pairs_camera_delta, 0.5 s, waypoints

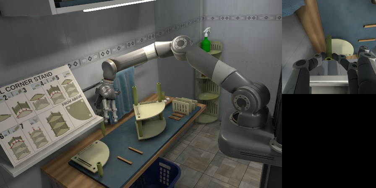R -225 118 1277, -22 97 13, 67 25 -70, 16, tips 0 -21 175, 30 102 174, 0 18 177, -30 95 176. Base. Camera 802, -9 -90 -42

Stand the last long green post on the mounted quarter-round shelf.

position x=+59 y=-56 z=-35 rotation rx=+0.8 ry=+6.6 rz=+3.5 grip=-15 thumb thumb_x=+0 thumb_y=+5 thumb_z=-2 index index_x=+0 index_y=+7 index_z=-4 middle middle_x=+0 middle_y=-8 middle_z=-3 ring ring_x=+0 ring_y=+0 ring_z=+0 | base forward=+0 left=+0 turn_left=+0.0
